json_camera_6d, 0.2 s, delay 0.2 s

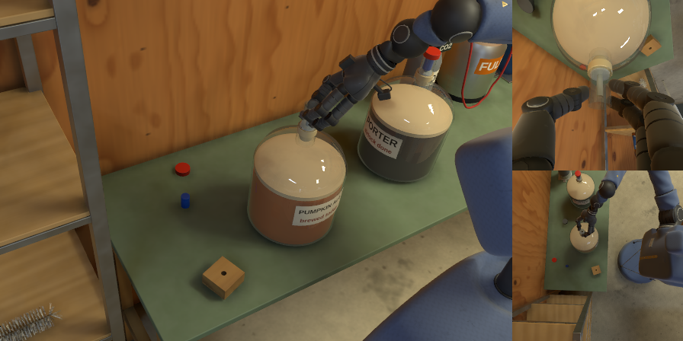R 125 -134 1268, -67 47 58, -15 68 -72, 25, tips 0 -23 175, 15 26 177, -15 25 177. Camera 1844, 9 -70 -71
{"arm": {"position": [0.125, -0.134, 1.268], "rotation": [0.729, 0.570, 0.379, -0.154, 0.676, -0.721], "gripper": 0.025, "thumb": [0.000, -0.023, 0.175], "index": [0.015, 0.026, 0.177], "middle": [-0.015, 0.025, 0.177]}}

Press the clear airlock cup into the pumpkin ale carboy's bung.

{"arm": {"position": [0.125, -0.136, 1.268], "rotation": [0.729, 0.570, 0.378, -0.154, 0.675, -0.722], "gripper": 0.032, "thumb": [0.000, -0.027, 0.175], "index": [0.015, 0.030, 0.177], "middle": [-0.015, 0.029, 0.178]}}
